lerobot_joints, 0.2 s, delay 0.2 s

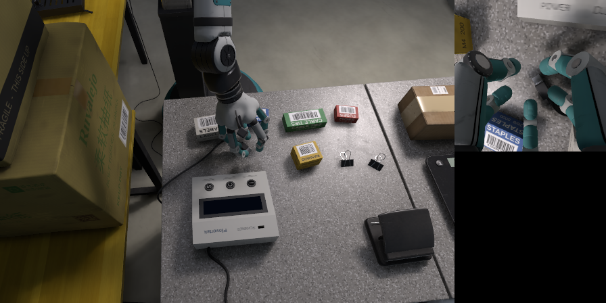R joints 95 49 91 42 28 97, 80 -658 37, 29 -31 -90, -61 67 -43, 45, tips 0 -31 147, 30 -10 147, 18 25 147, -18 25 147, -30 -10 147. Torso joints 756. Camera 0 -1020 683, 3 47 -88, 100 -9 -1
{"j1.pos": 95.2, "j2.pos": 49.5, "j3.pos": 91.1, "j4.pos": 41.9, "j5.pos": 28.3, "j6.pos": 96.9, "grip.pos": 29, "thumb_x.pos": 0.0, "thumb_y.pos": -31.1, "thumb_z.pos": 146.9, "index_x.pos": 29.6, "index_y.pos": -9.9, "index_z.pos": 146.5, "middle_x.pos": 17.9, "middle_y.pos": 24.6, "middle_z.pos": 146.7, "ring_x.pos": -17.6, "ring_y.pos": 24.9, "ring_z.pos": 146.7, "little_x.pos": -29.6, "little_y.pos": -9.9, "little_z.pos": 146.5, "t1.pos": 755.8}

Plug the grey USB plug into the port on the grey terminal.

{"j1.pos": 95.5, "j2.pos": 50.4, "j3.pos": 90.9, "j4.pos": 42.8, "j5.pos": 27.9, "j6.pos": 95.6, "grip.pos": 29, "thumb_x.pos": 0.0, "thumb_y.pos": -31.3, "thumb_z.pos": 147.0, "index_x.pos": 29.9, "index_y.pos": -10.0, "index_z.pos": 146.6, "middle_x.pos": 18.0, "middle_y.pos": 25.0, "middle_z.pos": 146.9, "ring_x.pos": -17.7, "ring_y.pos": 25.2, "ring_z.pos": 146.9, "little_x.pos": -29.9, "little_y.pos": -10.0, "little_z.pos": 146.7, "t1.pos": 755.8}
